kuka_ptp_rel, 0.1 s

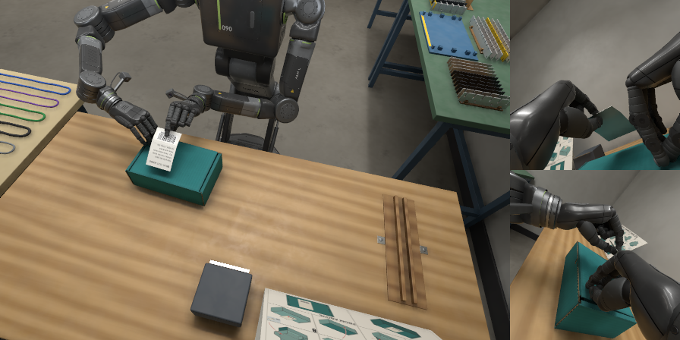R joints 61 55 -69 91 132 -47 -70, 487 -151 97, 11 46 -88, 21 86 47, 0, tips 14 46 121, 23 51 125, 4 50 125, -12 50 122, -28 53 109. L joints 30 1 -64 95 -77 -67 85, 513 -75 162, 95 -3 -31, -31 -8 -95, 0, tips 15 -44 123, 16 -55 124, 6 -45 63, -10 -43 56, -22 -41 51. Torso joints 321. Base. Camera 974 277 762, -56 -11 -82, -26 96 5

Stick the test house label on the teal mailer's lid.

R: SET_thumb({thumb_x -0.1, thumb_y -3.1, thumb_z 1.5})
R: SET_index({index_x 0.2, index_y 2.2, index_z 0.8})
L: GRIP(0.3)
